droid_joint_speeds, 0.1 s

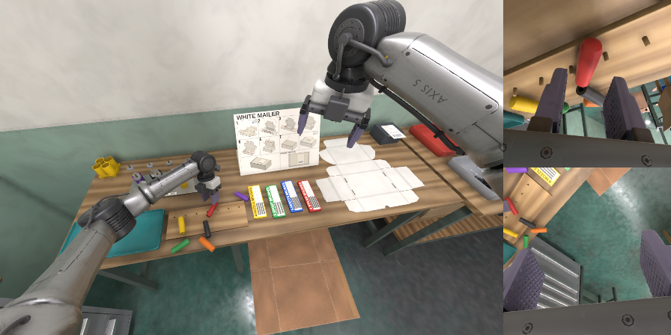R joints 110 5 -87 61 -75 103 -121, 582 19 491, 0 0 -100, 0 -100 0, 94. L joints 45 44 -49 74 77 -100 -159, 518 356 71, -32 -21 -93, 3 -98 21, 38. Torso joints 395. Camera 230 33 740, 59 27 -76, 42 -91 0

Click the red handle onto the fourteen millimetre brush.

[0.00, -0.01, 0.00, -0.01, 0.00, 0.00, -0.01, 0.00, -0.09, -0.08, -0.04, -0.14, -0.08, 0.15, -0.09, 0.60, 0.000]
